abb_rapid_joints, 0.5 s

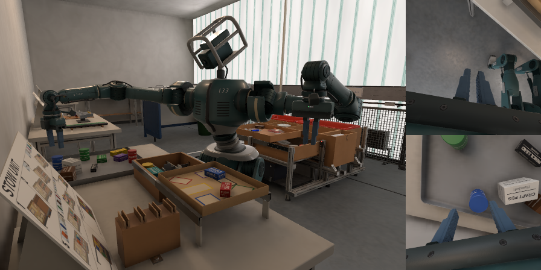R joints 106 54 -120 43 -71 86 -16, 526 -560 896, -1 0 -100, -2 100 0, 58. L joints 139 96 -113 117 -82 115 18, 302 447 985, 1 0 -100, -10 -100 0, 12. Torso joints 303. Base. Camera 1126 545 1169, -84 -49 -21, -51 86 -1
T_ROB_R: MoveAbsJ [105.6,53.5,-120.0,42.6,-71.2,86.0,-15.6], vmax, fine, tool0;
T_ROB_R: g_MoveTo 58.3;
T_ROB_L: MoveAbsJ [139.1,96.1,-112.9,117.2,-81.8,114.9,18.3], vmax, fine, tool0;
T_ROB_L: g_MoveTo 12.3;
Set_torso [303.2];
Set_base [0.0,0.0,0.0];

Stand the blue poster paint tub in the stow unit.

T_ROB_R: MoveAbsJ [105.6,53.6,-120.0,42.7,-71.2,85.9,-15.6], vmax, fine, tool0;
T_ROB_L: MoveAbsJ [139.1,95.9,-112.9,117.1,-81.8,114.9,18.3], vmax, fine, tool0;
Set_base [-3.7,-4.0,1.2];
